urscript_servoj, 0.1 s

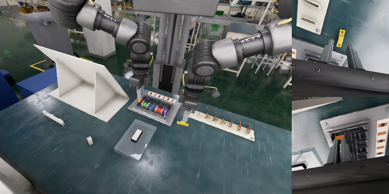R joints 70 6 -118 111 -68 -29 116, 320 -76 77, 0 0 -100, -98 20 0, 5. L joints 70 19 -118 106 -61 -28 83, 368 150 55, 0 0 -100, 100 -3 0, 31. Torso joints 920. Base. Camera 837 92 502, -75 -20 -62, -29 96 3
servoj([1.2295, 0.1033, -2.0653, 1.9334, -1.1857, -0.5040, 2.0172]) # right
rq_move(244) # right
servoj([1.2182, 0.3321, -2.0574, 1.8515, -1.0690, -0.4811, 1.4450]) # left
rq_move(183) # left
set_torso([0.920])
set_base([0.000, 0.000, 0.0000])

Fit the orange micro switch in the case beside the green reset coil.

servoj([1.2007, 0.1066, -2.0749, 1.8930, -1.1609, -0.5200, 1.9734]) # right
rq_move(255) # right
